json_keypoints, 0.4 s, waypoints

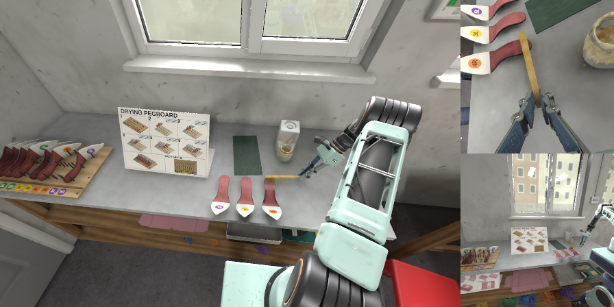R 523 -141 46, -20 50 -84, 98 5 -20, 13. Base. Head 6 49. Camera -2 143 762, 66 7 -75, 10 -99 0
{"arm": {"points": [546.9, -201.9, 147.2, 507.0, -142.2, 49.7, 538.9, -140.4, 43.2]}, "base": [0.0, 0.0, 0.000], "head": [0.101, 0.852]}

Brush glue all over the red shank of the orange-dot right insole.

{"arm": {"points": [514.5, -199.1, 149.8, 475.9, -139.8, 51.8, 504.3, -138.1, 45.9]}, "head": [0.098, 0.850]}
